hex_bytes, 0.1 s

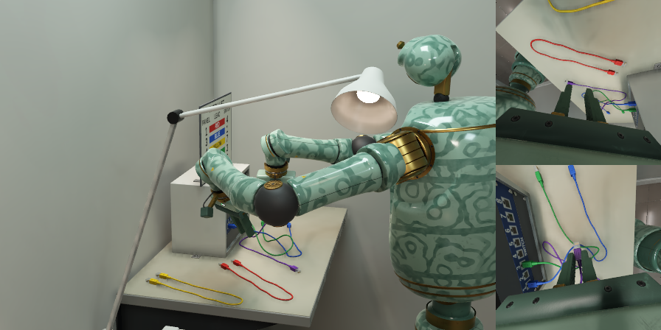R 88 591 1806, 3 98 18, 99 -1 -14, 13. L -2 568 1564, 38 89 28, -60 1 80, 25. Base. Camera 1534, 0 24 97, 100 0 0

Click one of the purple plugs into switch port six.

85A7C780185884266AFFB800800800800800800C63800800800
